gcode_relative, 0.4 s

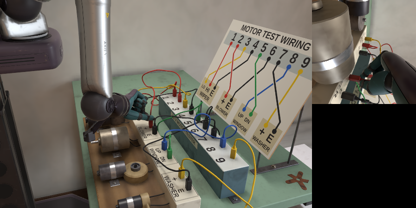R 376 -220 88, 82 2 -57, 2 100 6, 0, tips 10 42 124, 16 57 127, 6 45 63, -10 43 56, -22 41 51. Base. Camera 148 -930 489, 30 85 -43, 94 -33 0

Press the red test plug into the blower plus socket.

G91 G1 X1.0 Y0.9 Z6.6 A0.0 B0.0 C0.0 S11.3
M100 (thumb) -0.9 -23.9 4.5
M100 (index) -3.9 23.8 4.7
M100 (middle) 0.0 -0.5 5.2
M100 (ring) 0.0 -1.6 5.6
M100 (little) -0.2 -1.6 4.2
